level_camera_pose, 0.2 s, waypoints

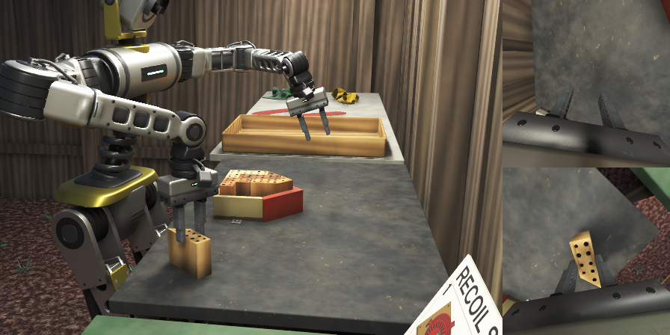R -122 427 1030, 0 100 0, -76 0 -65, 33. L 189 353 1596, 32 95 0, -93 32 16, 47. Base. Camera 505, 0 27 96, 100 1 0
R469607508500600500424500435033 L547588649532595500407532516047 B500500500

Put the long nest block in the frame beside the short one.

R469604508500600500423500436023
